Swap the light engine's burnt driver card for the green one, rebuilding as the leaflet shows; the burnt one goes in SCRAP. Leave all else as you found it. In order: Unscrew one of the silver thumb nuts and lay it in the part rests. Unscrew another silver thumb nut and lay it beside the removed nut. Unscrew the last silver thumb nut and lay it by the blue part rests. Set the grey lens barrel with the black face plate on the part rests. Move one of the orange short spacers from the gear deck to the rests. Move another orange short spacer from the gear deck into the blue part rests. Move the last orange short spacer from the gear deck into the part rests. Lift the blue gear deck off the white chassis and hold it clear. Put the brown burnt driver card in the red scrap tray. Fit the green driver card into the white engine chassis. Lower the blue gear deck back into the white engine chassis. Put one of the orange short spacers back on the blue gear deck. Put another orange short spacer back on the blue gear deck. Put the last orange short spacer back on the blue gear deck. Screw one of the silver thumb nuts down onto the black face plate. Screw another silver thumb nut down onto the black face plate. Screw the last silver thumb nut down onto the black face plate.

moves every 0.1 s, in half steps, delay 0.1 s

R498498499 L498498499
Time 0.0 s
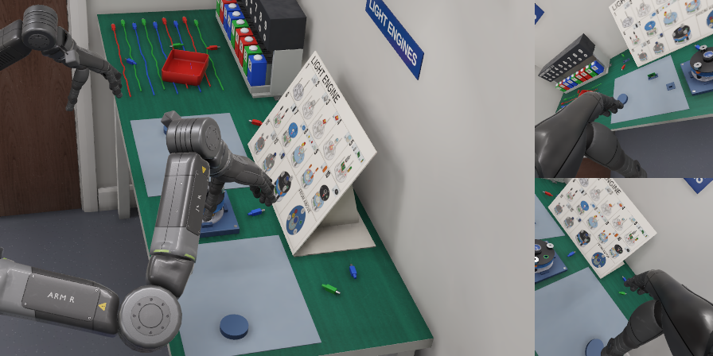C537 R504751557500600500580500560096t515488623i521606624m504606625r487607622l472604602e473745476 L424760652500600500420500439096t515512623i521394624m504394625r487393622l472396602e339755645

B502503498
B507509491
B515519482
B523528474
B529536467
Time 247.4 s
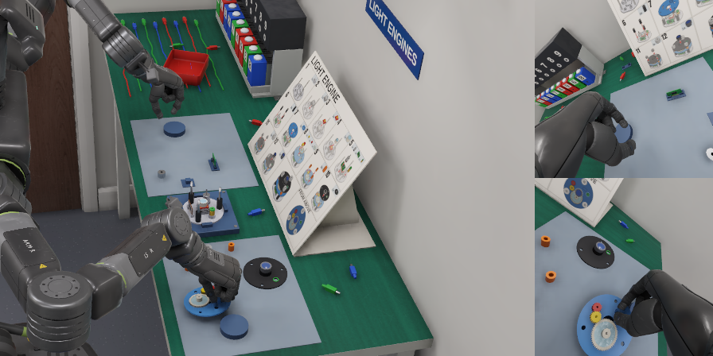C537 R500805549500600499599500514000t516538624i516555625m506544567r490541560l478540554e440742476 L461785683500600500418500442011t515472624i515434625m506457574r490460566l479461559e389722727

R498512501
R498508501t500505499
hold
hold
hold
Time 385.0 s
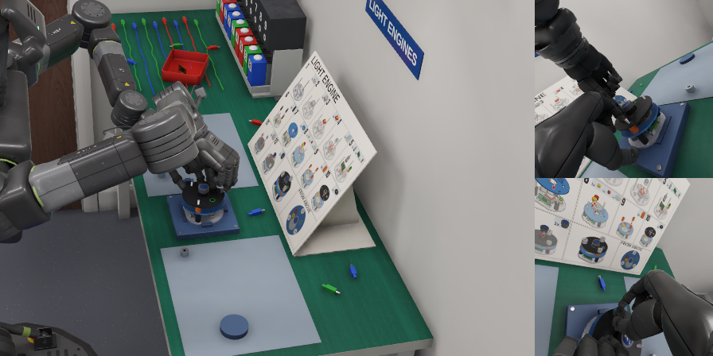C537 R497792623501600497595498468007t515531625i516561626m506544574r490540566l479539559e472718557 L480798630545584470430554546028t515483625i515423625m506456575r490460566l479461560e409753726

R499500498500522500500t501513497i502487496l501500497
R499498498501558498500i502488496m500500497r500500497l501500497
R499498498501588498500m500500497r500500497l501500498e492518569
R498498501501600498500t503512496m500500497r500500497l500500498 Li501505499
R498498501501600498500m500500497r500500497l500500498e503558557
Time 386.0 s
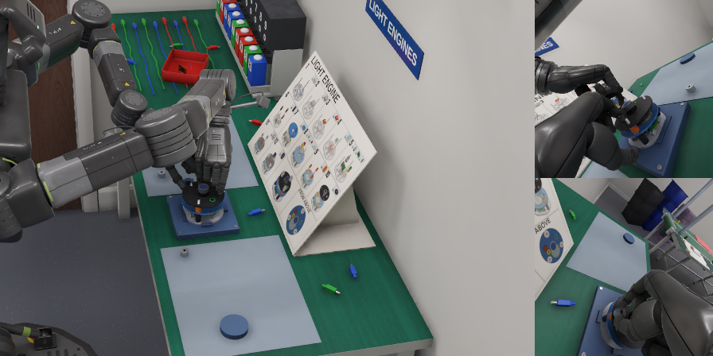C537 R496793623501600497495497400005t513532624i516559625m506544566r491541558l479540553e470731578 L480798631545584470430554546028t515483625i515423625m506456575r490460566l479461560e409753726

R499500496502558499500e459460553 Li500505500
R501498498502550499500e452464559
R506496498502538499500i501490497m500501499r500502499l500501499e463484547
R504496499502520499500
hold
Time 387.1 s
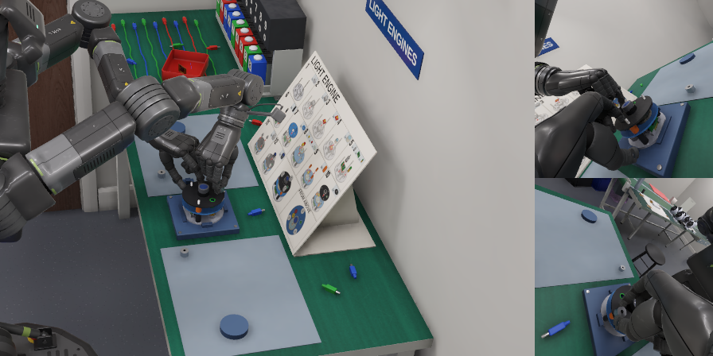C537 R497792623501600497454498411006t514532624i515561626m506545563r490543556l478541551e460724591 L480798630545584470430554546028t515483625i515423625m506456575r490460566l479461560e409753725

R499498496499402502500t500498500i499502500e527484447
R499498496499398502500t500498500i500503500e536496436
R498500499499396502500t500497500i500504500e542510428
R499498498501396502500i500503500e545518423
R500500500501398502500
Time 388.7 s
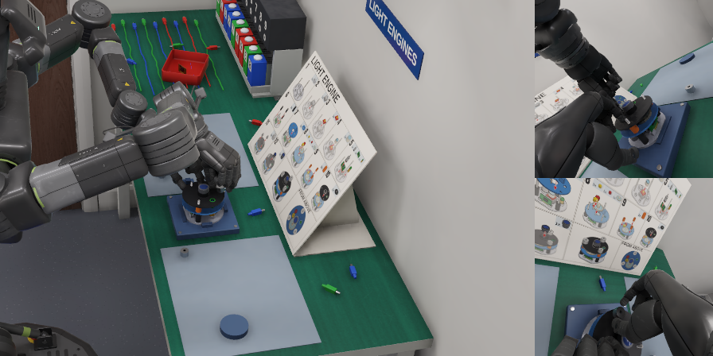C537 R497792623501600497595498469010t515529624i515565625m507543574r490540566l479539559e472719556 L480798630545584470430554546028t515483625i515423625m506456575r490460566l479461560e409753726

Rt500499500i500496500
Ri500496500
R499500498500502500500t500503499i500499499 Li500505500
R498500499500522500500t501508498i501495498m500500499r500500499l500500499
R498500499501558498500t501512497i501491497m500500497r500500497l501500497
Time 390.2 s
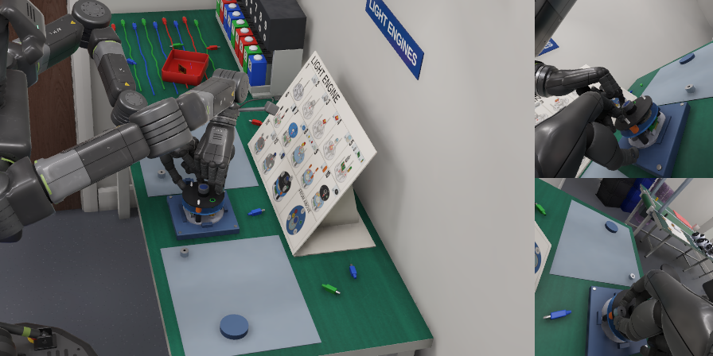C537 R496793623501600497473497404004t514533624i516560625m507544566r491541558l479541553e467729582 L480798630545584470430554546028t515483625i515423626m506456575r490460566l479461560e409753725

R499496498501538498500e462476544
R499496498502518499500
Ri501490497m500501499r500501499l500501499
R501498498
hold
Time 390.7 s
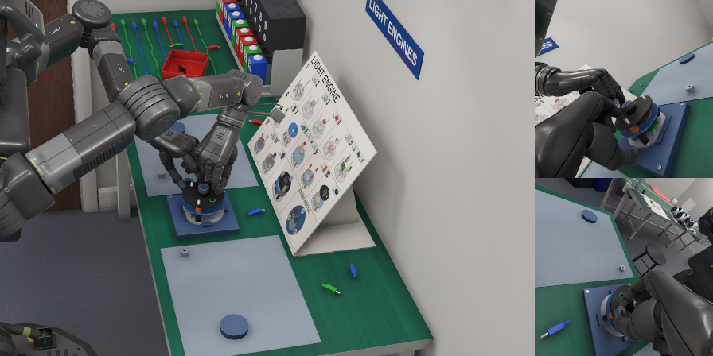C537 R497793623501600497452498412005t514533624i516560625m507545563r490542556l478542551e460724591 L480798630545584470430554546028t515483625i515423626m506456575r490460566l479461560e409752725

hold
Rt503507498i501493498r500501500 Li500505499
R499498496500494500500t501502499i500498499r500501500
R499498496500462500500t500499500i500501500r500499500e499484490
R499498496499426502500t500499500i500501500r500499500e510480470
R497498497499404502500t500498500i500502500e527486449
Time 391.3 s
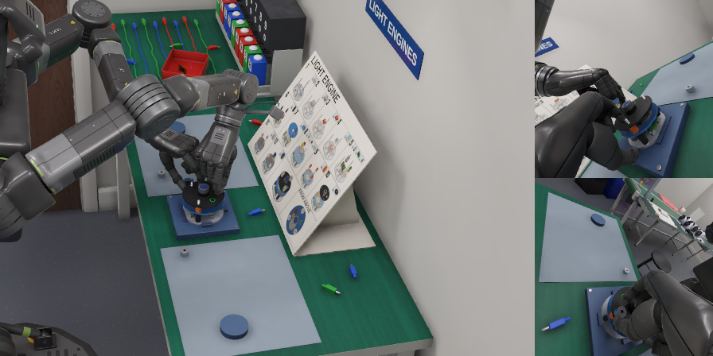C537 R497793623501600497468498405007t514531624i516562625m507545562r490542556l478542551e460723590 L480798630545584470430554546029t515483625i515423625m506456575r490460566l479461560e409752725

R498498499499398502500t500498500i500503500e536496436
R498498499501398502500t500498500e544510426 Li501505500
R499496498501398502500e545520423
R501498498501398502500m500499505r500499504l500499501
R501498498498400501500i499501500m500499506l501498505
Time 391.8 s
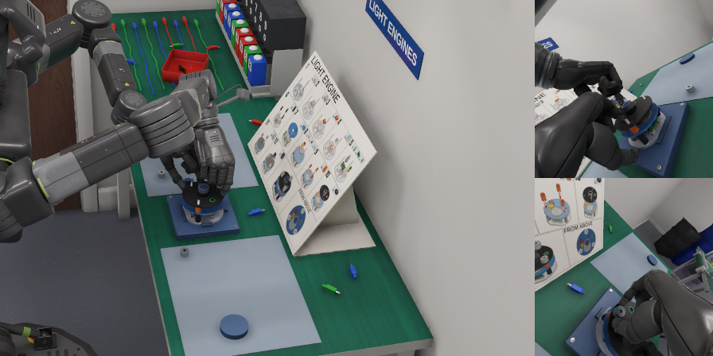C537 R496793623501600498551498414011t514529624i516565625m507545562r490541556l478542551e469722574 L480798630545584470430554546028t515483625i515423625m506456575r490460566l479461560e409753725

R500494500498400501500m500500506r500499507l500498504
R498498499499406502500m500498504l501498506
R499498496501438502500t501499500m500498504r500500504
R499500496500472500500m499499504l501500504
Rr500500502l500500502
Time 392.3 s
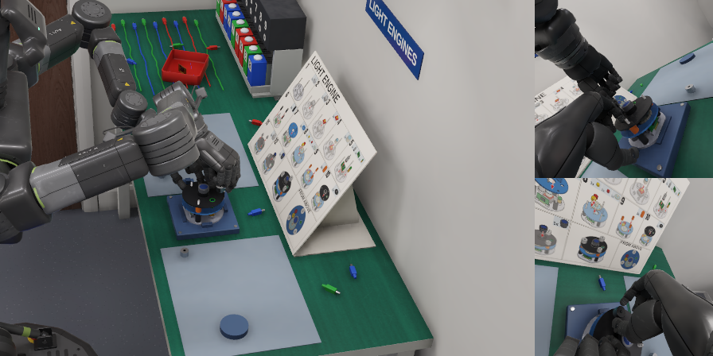C537 R497792623501600498595498469011t515528624i515566625m507542571r490540564l479539558e472719557 L480798630545584470430554546028t515483625i515424625m506456575r490460566l479461560e409753726

hold
Rm500501501
Rt500505500i501495500m500501502
R499498498
Ri500495500
Rt500499500i500495500
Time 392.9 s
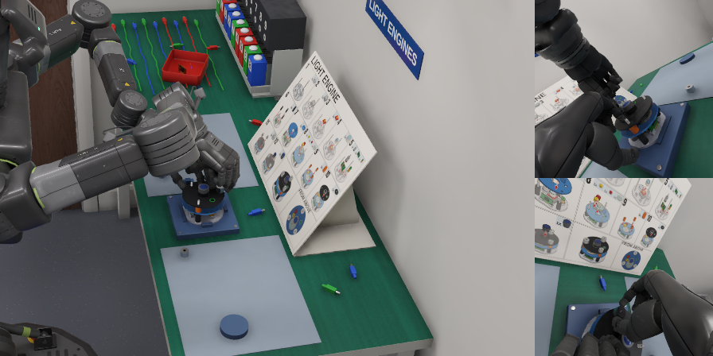C537 R497793623502600497595498469007t515531624i516563626m506543574r490540566l479539560e472719557 L480798630545584470430554546028t515483625i515423625m506456575r490460566l479461560e409753726

R499498498500502500500t500501500i500498500
Rt501506498i501495498m500500499r500500499l500500499
R498500499502522499500t501511497i501491496m500500497r500500497l501500497
R499500498502558499500t501512497i502489496e494506545
R499498498501588498500m500500497r500500497l501501497 Li500504500
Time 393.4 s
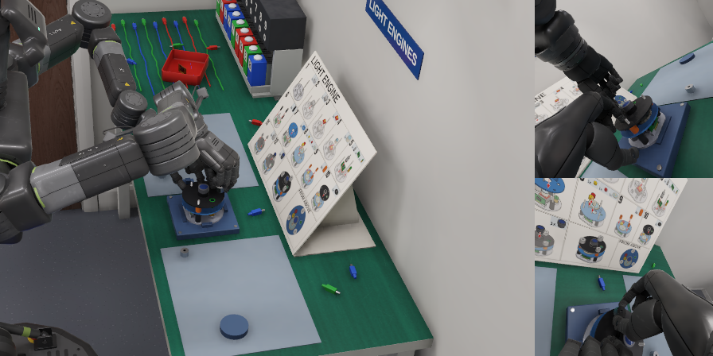C537 R497793623501600498592498460005t515532624i516560625m506544573r490540564l479539558e472720558 L480798630545584470430554546028t515483625i515423625m506456575r490460566l479461560e409753726

R498498499501600498500m500500497r500500497l501500497
R498498499501602498500t503511497i501491497m500500497e498546561
R499498498501602498500t503510497m500500497r500500497l500500498e504566553
R499498498499602498500e495550549
R499500496499600498500i501490497m500500497r500501497l500501498e483520552
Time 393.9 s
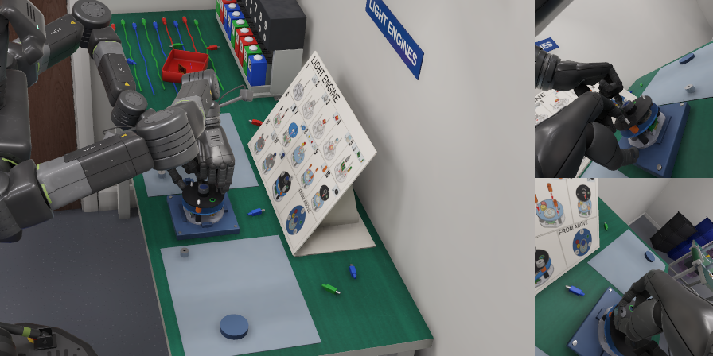C537 R497793623501600498530497405004t514533624i516560625m506544568r491540560l479539554e471728573 L480798630545584470430554546029t515483625i515423626m506456575r490460566l479461560e409752725

R498498499501590496500e476494548 Li501505500
R498498499501572498500t503510497m500500497l500501498e469476546
R497498497502556499500m500500497r499501499e459460549
R499498496502550499500e451464557 Le502498499
R499498498501540498500e463480547
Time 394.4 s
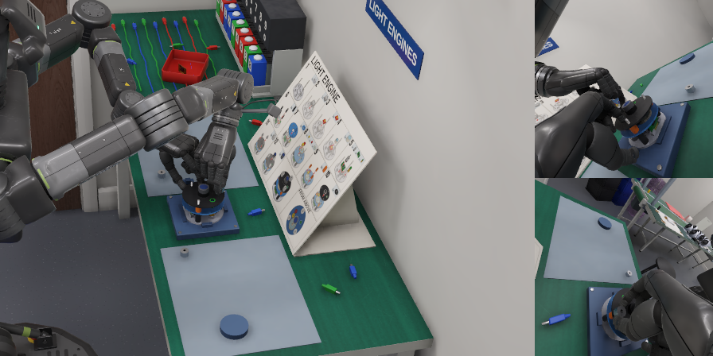C537 R496793623501600497465497406004t515533624i516560625m506544564r490541557l479541552e465727585 L480798630545584470430554546028t515483625i515423626m506456575r490460566l479461560e409753726

R500496500m500501499r500501499l500501499
Li500505499
hold
hold
hold
hold
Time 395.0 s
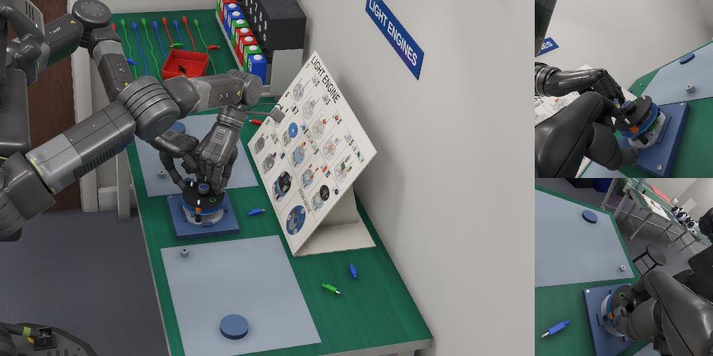C537 R497793623501600497453498412005t515533624i516561625m506545563r490542556l478542551e460724591 L480798630545584470430554546028t515483625i515423625m506456575r490460566l479461560e409752725

Rt501505499i500495499
R499498498500494500500t500501500i500500501
R499498496501462502500t500499500i500501500e500486492
R497498497499426502500t500498500i500501500e509478473 Li501505500
R497498497499404502500t500498500i500502499e519476455
R499498498499400502500t500498500e528486443
R499498498499400502500e533494431
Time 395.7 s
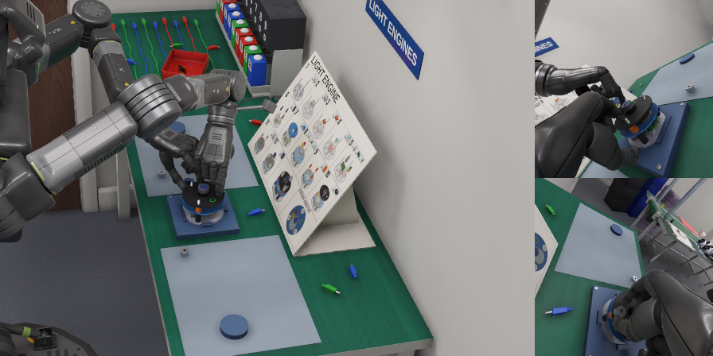C537 R496793623501600497493497400008t515530624i516563626m506545563r490542556l478542551e462720586 L480798631545584470430554546029t515483625i515423625m506456575r490460566l479461560e409752725

R499498498499400502500i500502500m500500502r500498503l500499501e539508425
R501496498501398502500t500499500m500499507r500498506l500498505e534504422
R501498498501400502500t500499500m500499505r500500505l500499504e527500424
R499498498500400500500i499500500m500498505r500500503l501499506 Li501505499
R498498499498408501500m500498504r500500502
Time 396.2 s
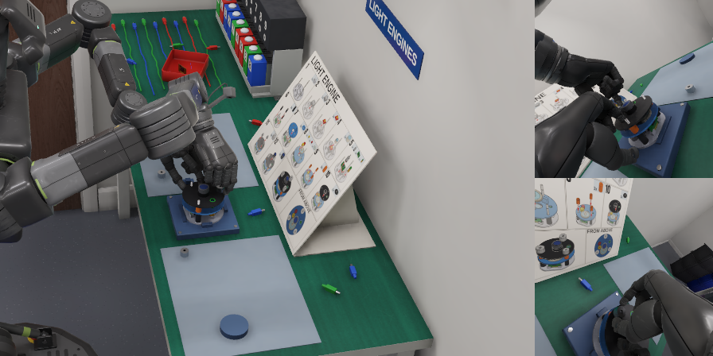C537 R497793623501600497572498431011t515529624i516566625m506544568r490540561l478540554e470720568 L480798630545584470430554546029t515483625i515423626m506456575r490460566l479461560e409752726

R497496497498438501500r500500502l501499504
Rm500500502r500500502l500500502
Rm500501502r500500502
Rr500500502 Li500505500
R499500498r500500502
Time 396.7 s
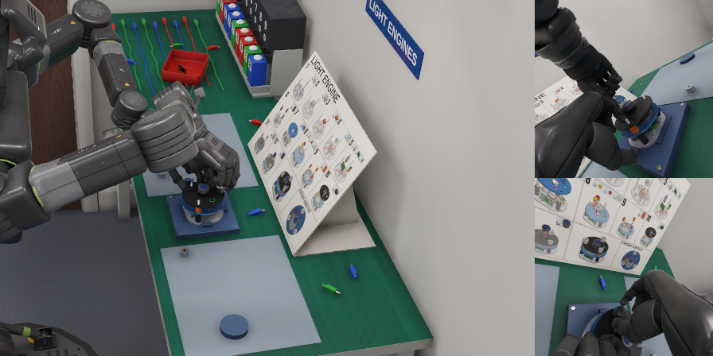C537 R496792623502600497595498469011t515528624i515566625m507542572r490540564l479539559e471718557 L480798630545584470430554546028t515483625i515423625m506456575r490460566l479461560e409752726

Rm500501501
Rt500502500i500497500m500501501
Rt500505500i500495500
R501498498i501495500
Rt500504500i501494500
Rt500501499i500498499
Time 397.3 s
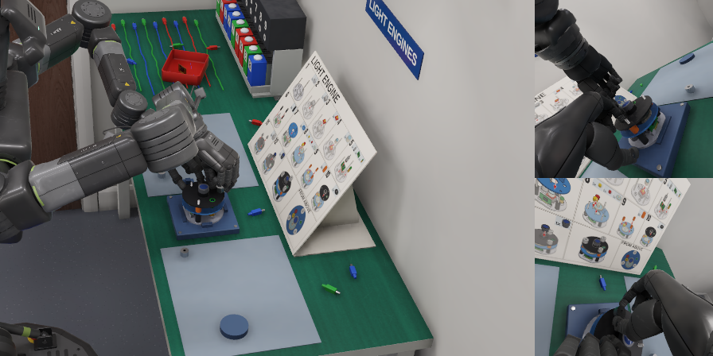C537 R497793623502600497595498468006t515531624i515562626m507543574r490540566l479539559e472718558 L480798630545584470430554546028t515483625i515423625m506456575r490460566l479461560e409752726

R499500496t501506498i501494498m500500499r500500499l500500499
R499500496500506500500t501511497i501491497m500500497r500500497l500500497
R499500498502540499500t501512497i501490497l501500497
R499498498501576498500m500500497r500500497e494516562
R499498498501596498500m500500497r500500497l501501498
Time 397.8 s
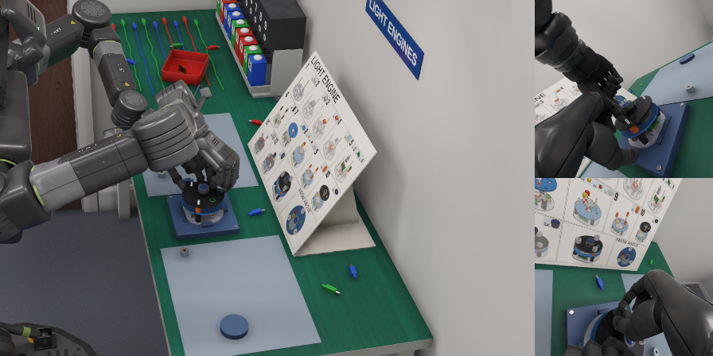C537 R497793623501600498588498453005t514532624i516560625m507543571r490540563l479539557e472719559 L480798630545584470430554546028t515483625i515423625m506456575r490460566l479461560e409752726

R498498499501600498500t503512497m500500497l500500498
R498500499501602498500m500500497r500500497l500500498e508572552
R499498498501600498500m500500497r500500497l500500498
R499500496501598498500e492536548
R499498496501596496500i502490497m500500497r500501497l500501498e477498552
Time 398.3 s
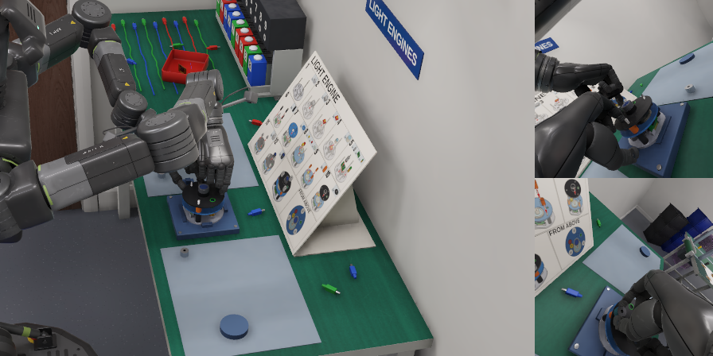C537 R497793623501600497522497402004t514533624i516560625m507544567r490540559l479540554e472731574 L480798630545584470430554546028t515483625i515423625m506456575r490460566l479461560e409752725

R499498498501582496500e473486545
R499500498501562498500e467472546
R499500496502552499500m500501498r499501499l500501499e455460554 Le502498499
R499498498502548499500e453466556
R499496498502530499500 Li501505500
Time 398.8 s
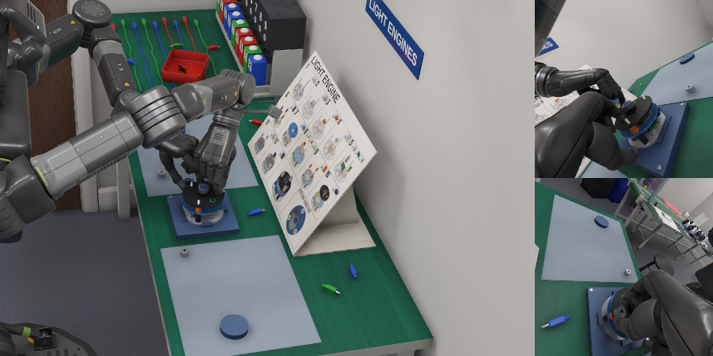C537 R496793623501600497461498408005t514532624i516560625m507544564r490542557l478541552e464726586 L480798630545584470430554546028t515483625i515423625m506456575r490460566l479461560e409752725

R501498498502512499500t504511497r500502499e490498515
hold
hold
hold
R499498498t502505499i500495499
R499498498500494500500t499500500i500499500
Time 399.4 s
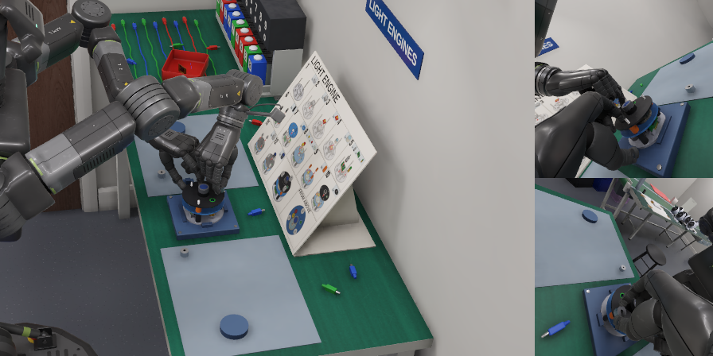C537 R497793623501600497453498412005t514533624i516560625m507545563r490543556l478542551e460724591 L480798631545584470430554546028t515483625i515423626m506456575r490460566l479461560e409752725

R499498496498462501500t500499500i500501500e502490491
R499498496499426502500t500498500i500501500e508478471
R497498497499404502500t501498500i500502500e519476455
R498496499499400502500t500498500i500503500e525482441
R498498499499400502500t500497500e533496433
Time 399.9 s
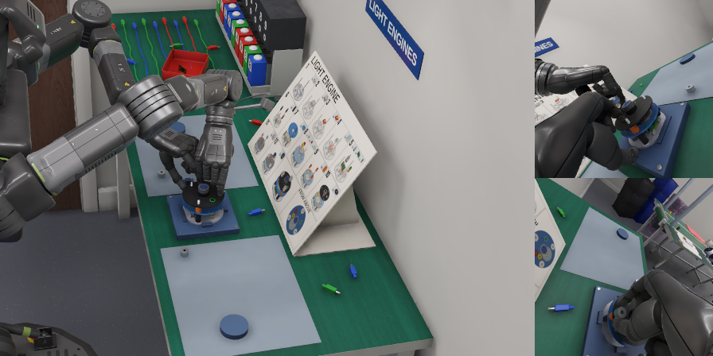C537 R497793623501600497501497400009t514530625i516563626m507545563r490543556l478542551e462720586 L480798630545584470430554546028t515483625i515423626m506456575r490460566l479461560e409752725

R499498498499400502500t500498500i500502500m500500502r500499501l500499501e541512424
R501500498501400502500m500499506r500498504l500499504e534506422 Li500505499
R501498498501400502500t501500500l500499503e527500424
R499496498499400502500i499500500m499501505r500498506l501499505
R498496499498408501500m499501504r500500504l501499504
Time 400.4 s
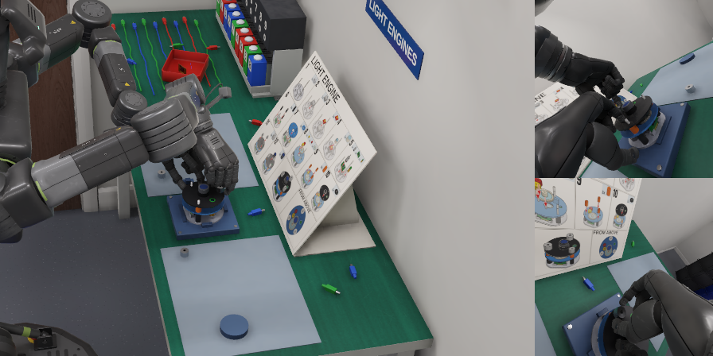C537 R497793623501600498577498436012t514528624i516566626m507544568r490541560l478540554e470720567 L480798630545584470430554546028t515483625i515424625m506456575r490460566l479461560e409752725

R498498499498438501500r500500504l501499504
R499498498500474500500m500500502r500500502
Rm500500502r500500502 Li501504500
Rr500500502l500500501
hold
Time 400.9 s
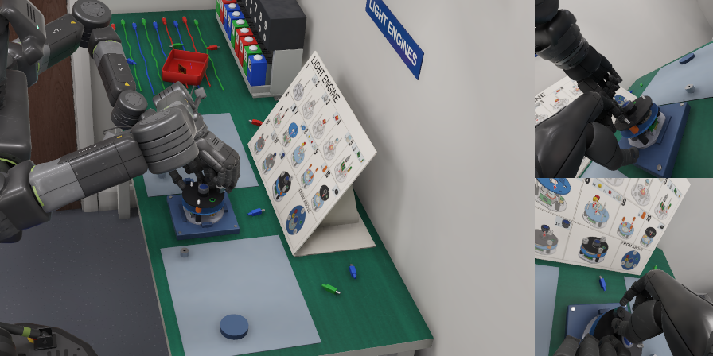C537 R497792623502600497595498468012t515528625i515566626m506544572r490541565l479539559e472719557 L480798630545584470430554546028t515483625i515423625m506456575r490460566l479461560e409752725

Rt500506500i500493500m500499502r500499501
hold
Ri501492500
Rt500502499i501496499
R499500498t500506498i501492497m500500499r500500499l500500499
Rt501511497i502489496m500500497r500500497l500500497
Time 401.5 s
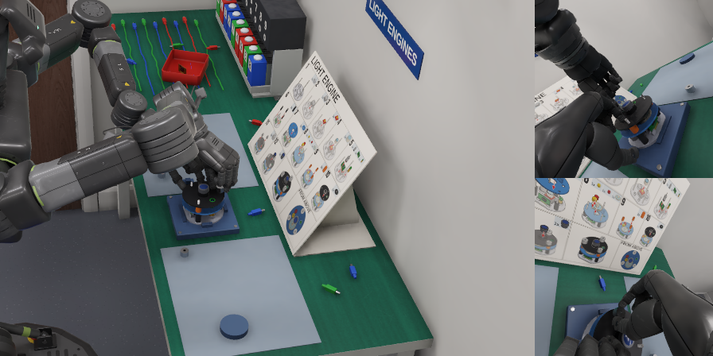C537 R497792623502600497595498468006t515531625i516560626m506543575r490540566l479539559e472718557 L480798630545584470430554546029t515483625i515423625m506456575r490460566l479461560e409752726

R498500499500522500500t501513496i502487495l501500497
R498498499502560499500i502488496m500500497r500500497e493508550
R499500498501590498500m500500497r500500497l501501498
R499498498501600498500t502512497m500500497l501501498
R498498499501600498500t503512497m500500497r500500497l500500498e506562559
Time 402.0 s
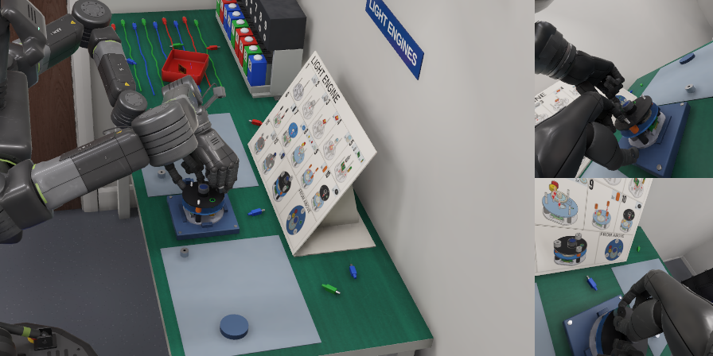C537 R497793623501600497573497431005t513532624i516559626m506544570r490540562l479540556e471720565 L480798631545584470430554546029t515483625i515423625m506456575r490460566l479461560e409752726

R498498499501602498500t504512497m500500497r500500497l500500498e508576545 Li500505500
R499500496501602498500e497550549
R499500496501602498500m500500497r500501497l500501498e481512553
R499498498501590496500e475490551
R499500498499572498500m500500497l500501498e466476551
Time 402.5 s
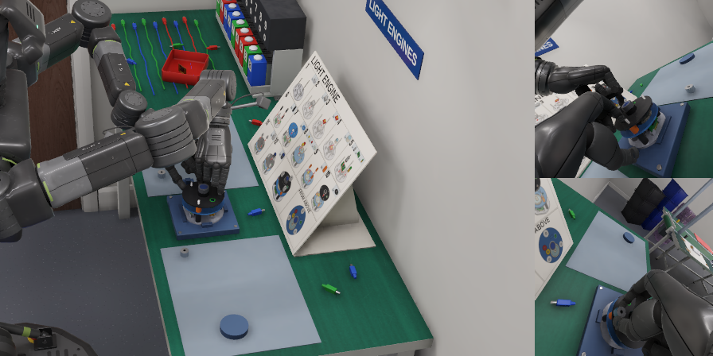C537 R496793623501600497494497400005t514532624i516559626m506544566r490540558l479540553e470731578 L480798631545584470430554546028t515483625i515423626m506456575r490460566l479461560e409752725

R499500498499558498500r499501499e454462558
R501498498502552499500e452466559
R504496499504538499500m500501499r499502499l500501500e468484542
hold
hold
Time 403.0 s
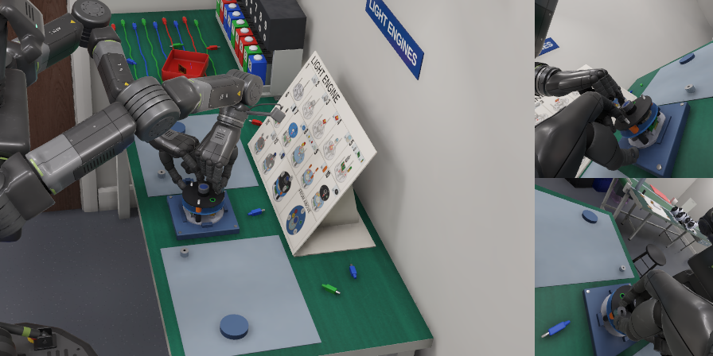C537 R497793623501600497451498413005t514533624i516560626m507545563r490542556l478542551e460724591 L480798630545584470430554546029t515483625i515423626m506456575r490460566l479461560e409752725

Li501505499
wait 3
Rt505510497
Rt505509497i502488496 Li501505500
Rt502504499i501494499
Rt499500500i500501500
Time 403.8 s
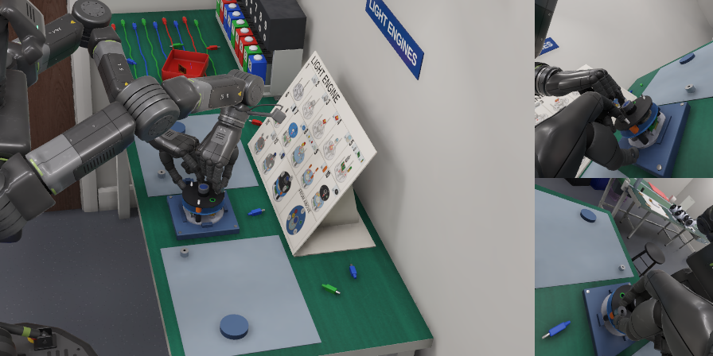C537 R497793623501600497451498413005t515533624i516561626m507545563r490543556l478542551e460724591 L480798630545584470430554546028t515483625i515423625m506456575r490460566l479461560e409752725

R497498497500472500500t499499500e504490491
R496500495499434502500t500498500i500501499e509480473
R495500495499406502500t500497500i500501500e523480454
R497500497499398502500t500496500i500503500e533492441
R498498499499398502500t500496500i499504500m500498503r500500503l501498503e540506429
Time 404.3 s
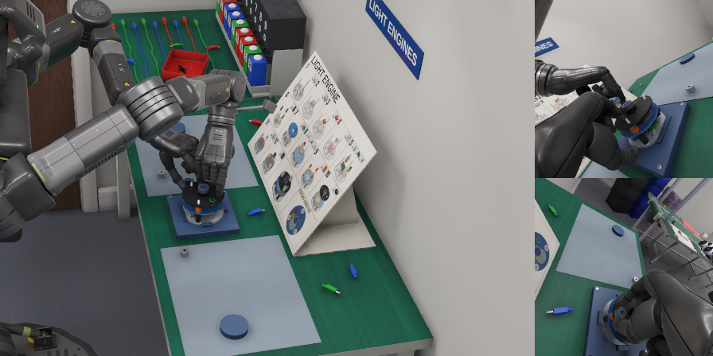C537 R497793623501600497494497400010t514530624i515563626m507545563r490543556l478542551e462721586 L480798631545584470430554546028t515483625i515423625m506456575r490460566l479461560e409752725

R499498498499398502500t500498500m500498505r500499504l500499503e545522423 Le502500499
R501496498499400502500t501500500i500501499m500499508r500498507l501498505e535518424
R501496498501400502500r500499504l500499502
R499498498500400500500m500500504r500501503l500500502
R498498499498400501500m500500502r500500502l500500502e507476429
